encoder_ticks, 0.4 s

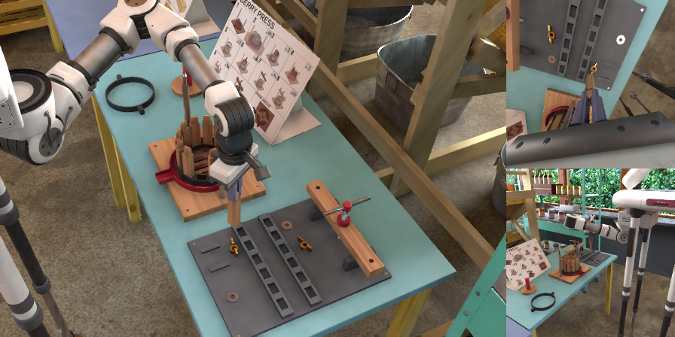R joints -38 105 90 123 78 82 -26, 605 -169 194, 0 0 -100, -86 -51 0, 6. Torso joints 677. Base. Camera 276 -909 1135, 31 61 -73, 91 -42 3
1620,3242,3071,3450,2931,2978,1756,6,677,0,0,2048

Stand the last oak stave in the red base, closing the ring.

1401,3259,3031,3567,2910,2973,1695,0,677,0,0,2048
